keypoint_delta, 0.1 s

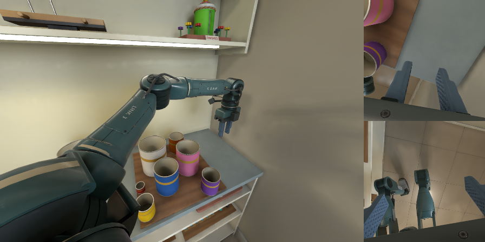R 374 208 23, 0 100 0, 76 0 -65, 110. L 197 303 480, -1 100 0, 83 0 55, 36. Base. Head 41 27. Camera 510, 0 45 89, 100 0 0

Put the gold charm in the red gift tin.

R500500500 L465526532516500522484500478 B500500500
